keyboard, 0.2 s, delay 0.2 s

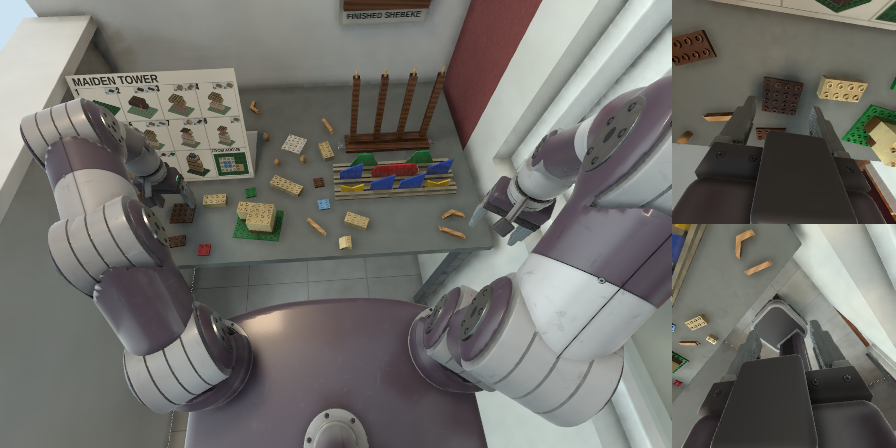R 321 570 294, 0 100 1, 85 0 -53, 71. L -435 731 459, 0 100 0, 100 0 1, 75. Base. Camera 789, 0 88 47, 100 0 0

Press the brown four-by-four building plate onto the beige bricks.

L> a1 f14
